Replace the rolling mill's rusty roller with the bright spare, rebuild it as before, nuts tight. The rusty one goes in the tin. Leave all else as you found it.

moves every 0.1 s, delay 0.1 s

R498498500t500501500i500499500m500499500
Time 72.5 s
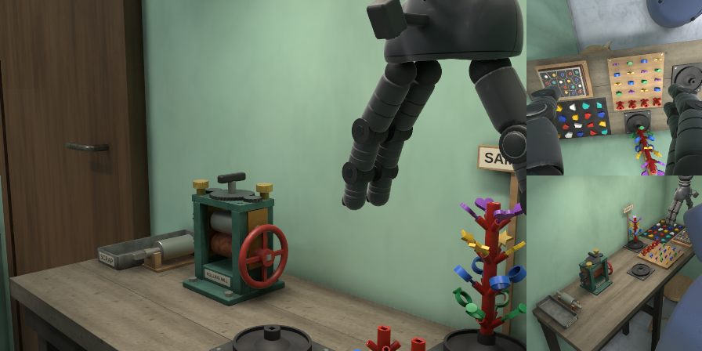C508 R540524360499600500445499584152t500408677i515590678m485590678e464420281

R498488500t500509500i500491500m500491500
R498472501t500512500i500488500m500488500
R498471501t500511499i500489499m500489499
R498484501t500508499i500490499m500490499
Rt500506500i500489500m500489500
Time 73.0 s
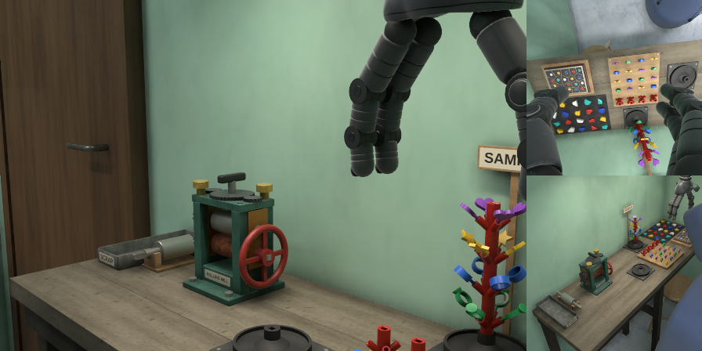C508 R540515360499600500445499584133t500421677i515577678m485577678e460417283

Rt500506500i500488500m500488500
Rt500506500i500488500m500488500
Rt500507500i500488500m500488500
Rt500508500i500488500m500488500
R497497501t500509500i500488500m500488500
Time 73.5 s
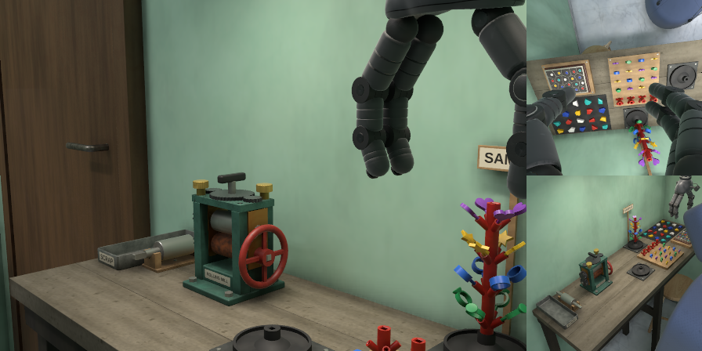C508 R540515360499600500445499584101t500433677i515557678m485557678e460416284

R497497501t500509500i500488500m500488500
R497497501t500509500i500488500m500488500
Rt500509500i500488500m500488500
Rt500510500i500488500m500488500
Rt500510500i500488500m500488500
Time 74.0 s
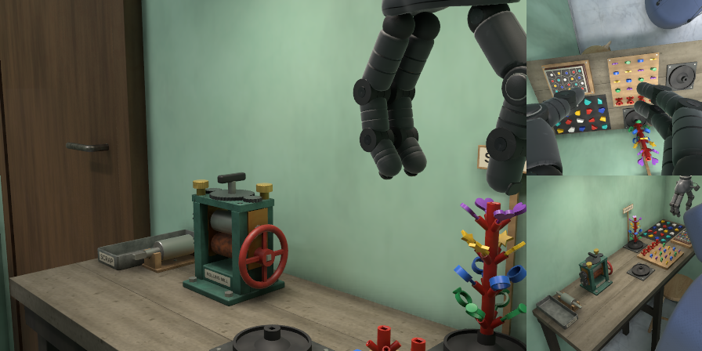C508 R540515360499600500445499584072t500445677i515541678m485541678e460416284

Rt500512500i500488500m500488500
Rt500512500i500495500m500495500
R499498500t500512500i500495500m500495500
R499498499t500512500i500497500m500497500
R498498499t500505500i500499500m500499500
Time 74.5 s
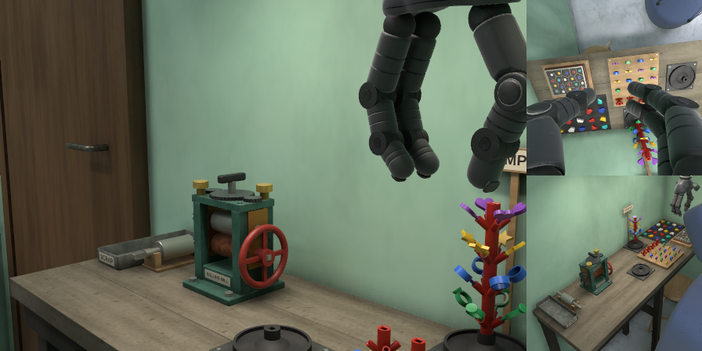C508 R540515360499600500445499584042t500463677i515528678m485528678e460416284

R498497498501500499500t500508498i500492498m500492498
R498497498t500504500i500499500m500499500
R499497497502500500500t500507498i500495499m500495499
R499497497502500500500t500515495i500490497m500490497
R499497496t500501500i500499500m500499500
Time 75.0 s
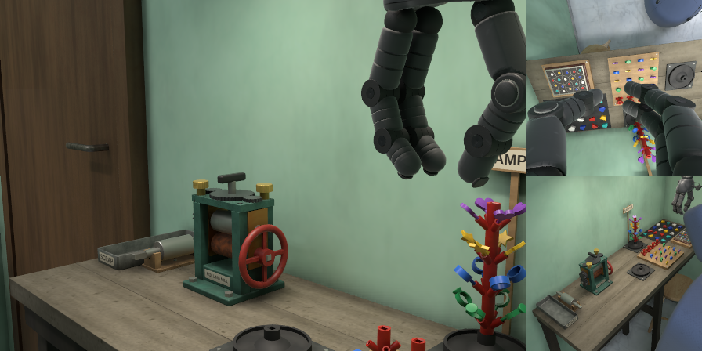C508 R540514359499600502445498584027t500473675i515523677m485523677e459417281

R498496496501500499500t500496502i500505501m500505501
R498496496502500499500i500508502m500508502
R498496495503500499500e496505490
R499496494
R499496494502500499500
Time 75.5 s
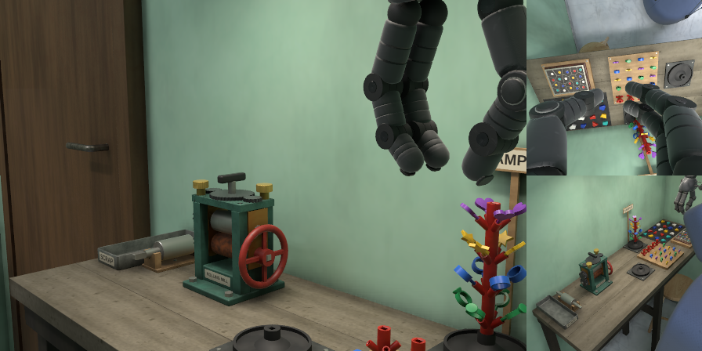C508 R540513356500600506445495583030t500473676i515525678m485525678e457419277

R499496494503500499500
R499496493503500499500
R498496493503500499500
R498495494504500499500e494509486
R498496494504500499500
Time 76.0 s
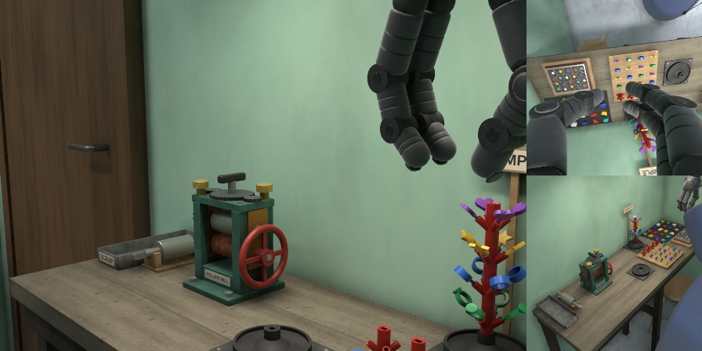C508 R540511352502599512445491583030t500473676i515526678m485526678e454422270

R499496493504500498500
R499496493504499498500
R498496493504499499500
R498497493504500499500e495511486
R499497494504500499500e494511486
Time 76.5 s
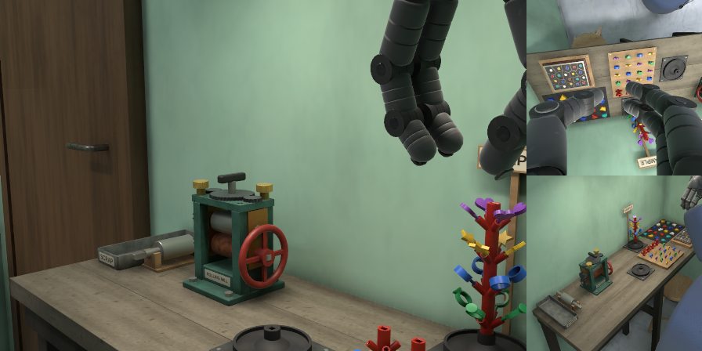C508 R540510348504598520444485582030t500473676i515526678m485526678e450429261

R498496494504499498500e495514484
R498497494505499498500e495516483
R499497494505499498500
R499497494505499498500
R498497495505498498500
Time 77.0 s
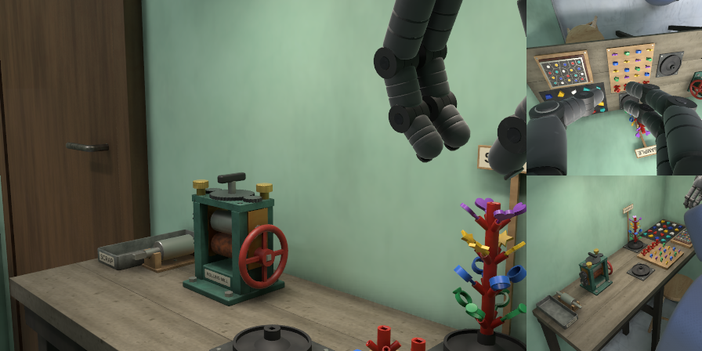C508 R540509346506596528442480579030t500473676i515526678m485526678e447435254

R498498496505498498500
R499498496506499499500
R499498497506499498500e496520485
R499498497506498498500
R498497499506497498500
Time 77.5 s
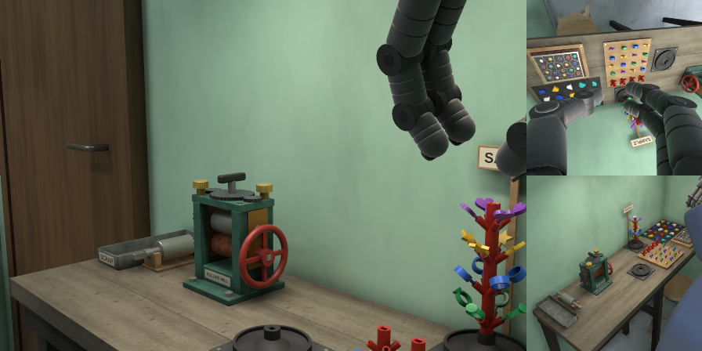C508 R541509344508592539439474575030t500473676i515526678m485526678e445445245

R499498499506498498500
R499499500506498497500
R499499501506497497500
R500498502506497498500
R500498504507497498500
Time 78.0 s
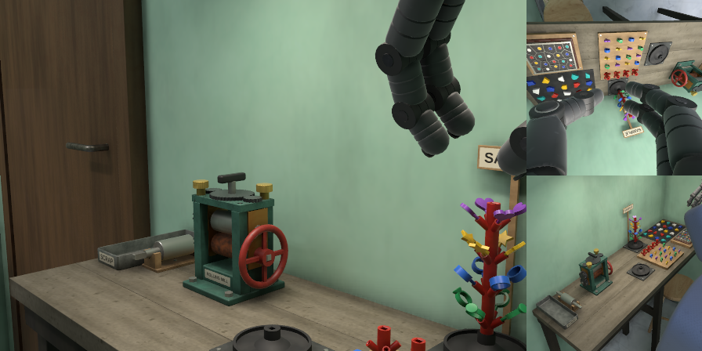C508 R541509344510586550434468568030t500473676i515526678m485526678e444457237

R500497505507497497500
R499498505506496497500
R499497507506496497500
R499497509507496497500
R500496509507496497500e507530492
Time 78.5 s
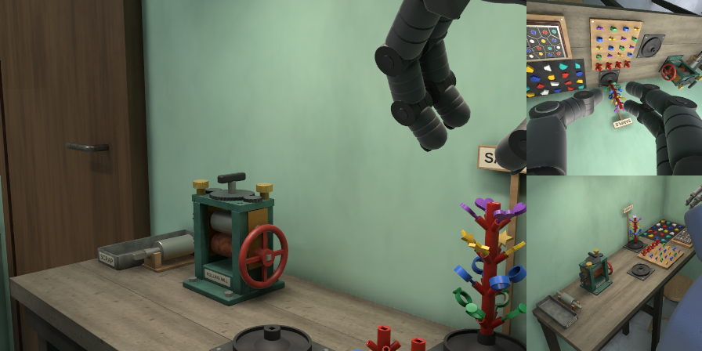C508 R541508348510578562428463558030t500473676i515526678m485526678e445472232

R500496510507496497500e508529494
R500495512507495496500e508528495
R499494513506495496500e509526497
R499495515506495497500e510525498
R499496516506495497500e511526499
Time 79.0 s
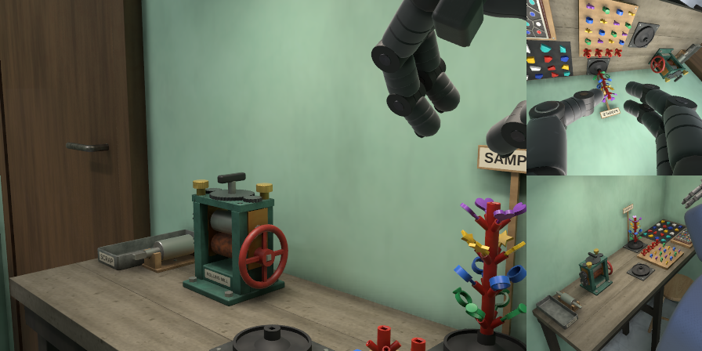C508 R542506353509570571422461548030t500473676i515526678m485526678e449484230

R498498517506495497500e512527500
R497501520506495499500e514524503
R496504523505494500500e516523504
R496508524505494501500e517523506
R495509526504494502500e520523508
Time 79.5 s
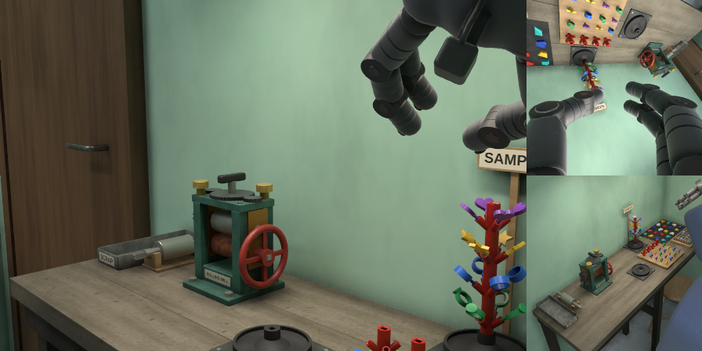C508 R541508364502562578416458536030t500473676i515526678m485526678e458498231

R493509528504494503500e520520510
R492509530503493503500e522519510
R491508531503493502500e522517513
R490507533502493502500e523515515
R489504534502492501500e523513516
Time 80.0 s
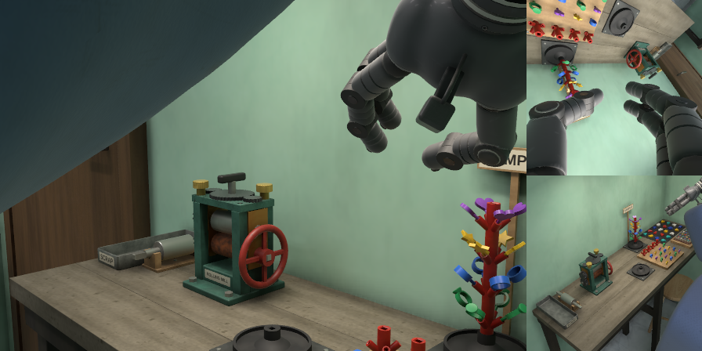C508 R537513380490557581415452523030t500473676i515526678m485526678e471510238

R488504534502492501500e522511516
R487503534502492501500e522510517
R486501535501492501500e523506519
R484500536500492501500e524503522
R482499537500491500500e525502523
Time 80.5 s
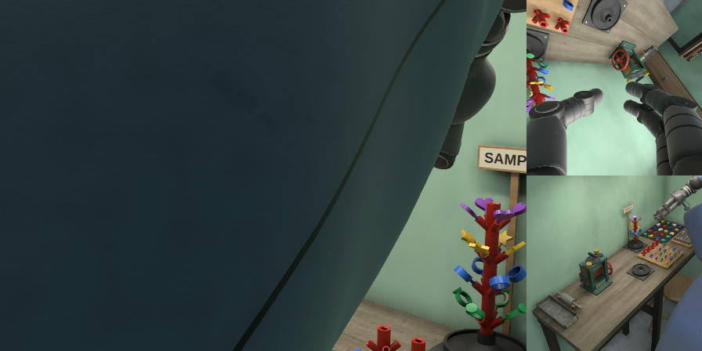C508 R530515398477555580414450509030t500473676i515526678m485526678e484516249

R481499537500491500500e525502523
R481498535500492499500e522500522
R481497534499492499500e522496524
R480496532499492499500e521495523
R479496532498492499500e521492525
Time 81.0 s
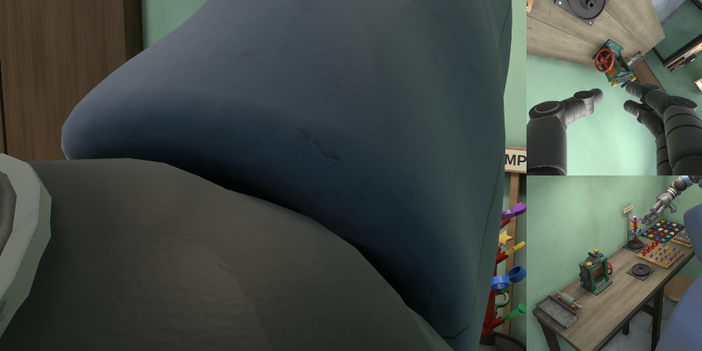C508 R520515417464556575413451495030t500473676i515526678m485526678e498515263

R478496531498492498500e518489526
R477496531498492498500e518489525
R477496529497493498500e516486526
R477495527497493497500e515485526
R477495526497493497500e514484526
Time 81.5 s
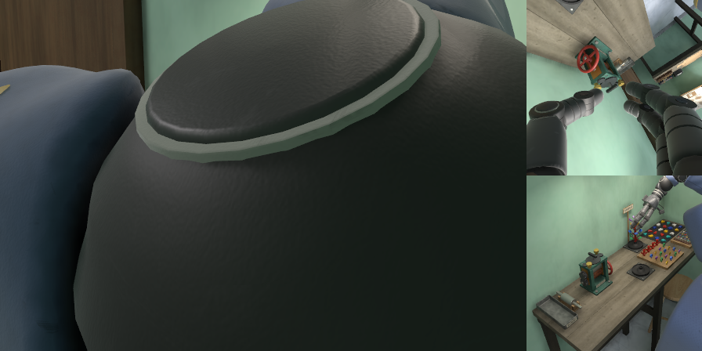C508 R508514433456561566413453485030t500473676i515526678m485526678e509509279

R477496525497493497500e512481525
R477497523496493497500e511479524
R477497521496493496500e509477524
R477497520496494496500e508478525
R477497519495494496500e508478524
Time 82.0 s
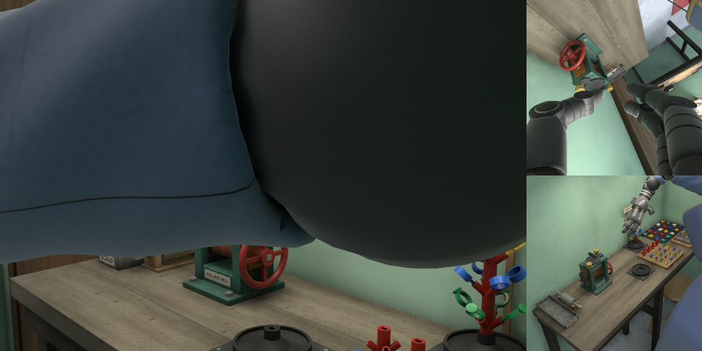C508 R496513445452568556413458476030t500473676i515526678m485526678e515497293

R478498517495494496500e506476523
R479498516495495495500e504475522
R480498515495495495500e502473520
R481499514495495495500e501474520
R482499512495495495500e500474520
